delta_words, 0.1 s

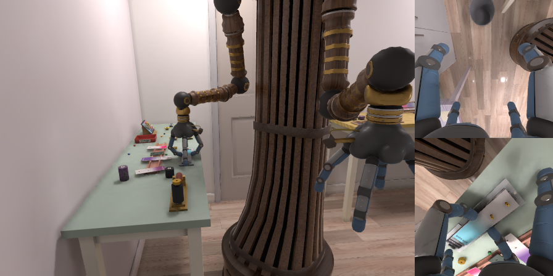R -126 426 1189, 0 100 0, -100 0 -8, 39, tips 0 -32 163, 139 0 164, 0 27 162, -137 0 164. L 353 299 494, 0 100 0, -74 0 67, 195, tips 0 110 179, 110 0 179, 0 -110 179, -110 0 179. Base. Camera 445, -1 27 96, 100 4 0

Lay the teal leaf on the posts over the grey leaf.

R down 2 away 1 tipaway 0 close 4t500502499i500500500m500498499r500500500 L right 0 B500500500
